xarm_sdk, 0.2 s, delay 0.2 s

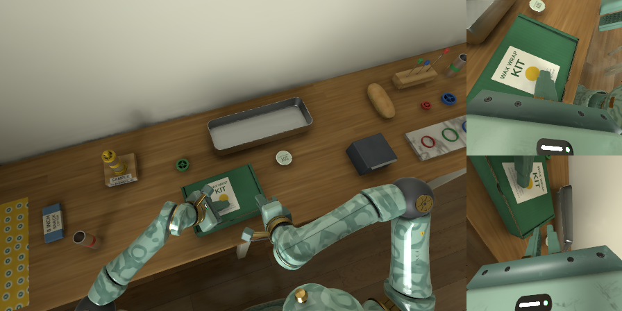R 502 25 167, 76 10 -64, 64 9 77, 13. L 537 125 94, 22 -68 -69, -95 -31 -1, 0. Base. Camera 291 159 962, 42 -10 -90, -23 -97 0
right.set_servo_cartesian([502.1, 25.3, 166.9, 130.0, 0.3, 97.8])
right.set_gripper_position(100)
left.set_servo_cartesian([537.1, 124.8, 93.8, -179.5, -46.0, -72.4])
left.set_gripper_position(0)
base.move(0.0, 0.0, 0.0)

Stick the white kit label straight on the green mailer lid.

right.set_servo_cartesian([503.4, 25.7, 167.3, 130.1, 0.4, 97.8])
right.set_gripper_position(386)
left.set_servo_cartesian([536.7, 127.5, 106.1, -180.0, -45.7, -72.2])
base.move(0.1, -0.1, 0.0)
